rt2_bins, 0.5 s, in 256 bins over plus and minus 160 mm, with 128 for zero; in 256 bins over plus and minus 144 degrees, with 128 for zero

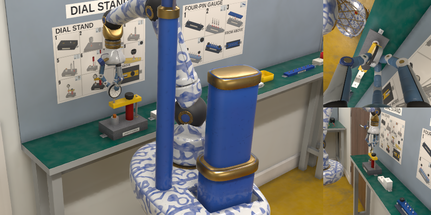R 448 115 197, -5 3 -100, 98 19 -4, 13, tips 0 -22 147, 9 6 143, -7 7 144. Base. Camera -1149 717 895, 81 -41 -42, -44 -90 2

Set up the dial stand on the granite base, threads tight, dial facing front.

0 127 128 119 128 128 128 255 128 128 128 128 128 128 128 128 128 128 128 128
